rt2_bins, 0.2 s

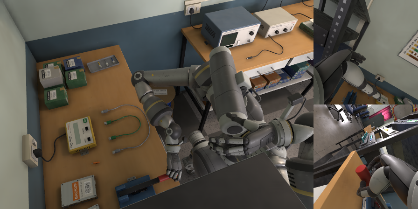R 502 84 49, 40 25 -88, -1 96 26, 17, tips 14 19 90, 14 60 91, 5 36 61, -8 34 56, -18 33 50. L 436 167 546, 54 -79 -30, -83 -55 -7, 81, tips 13 10 103, 18 -89 104, 3 -89 105, -11 -90 102, -24 -88 86. Camera 690 371 1004, -22 -57 -79, -93 36 1

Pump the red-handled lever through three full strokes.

0 128 128 127 128 128 128 201 128 128 128 128 128 128 127 129 128 128 128 128 128 128 128 128 128 128 128 128 128 0 128 128 128 128 128 128 128 128 128 128 128 128 128 128 128
